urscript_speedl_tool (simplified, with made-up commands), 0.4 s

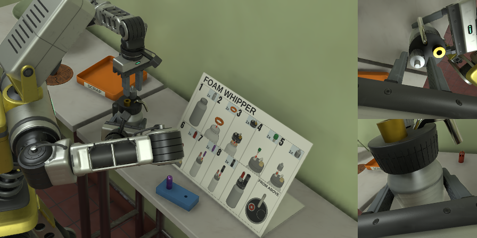R -93 1155 1450, 21 19 96, 98 0 -21, 78. L -87 1047 1465, 0 100 0, -73 0 -68, 35. Base. Camera 1262, 3 62 78, 100 -5 0

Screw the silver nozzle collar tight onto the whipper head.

right: speedl(in_tool([0.000, 0.000, 0.000, 0.00, 0.00, 0.00]), a=5)
right: rq_move(93)
left: speedl(in_tool([0.000, 0.000, 0.000, 0.00, 0.00, -0.74]), a=5)
left: rq_move(173)
set_base([0.000, 0.000, 0.000])
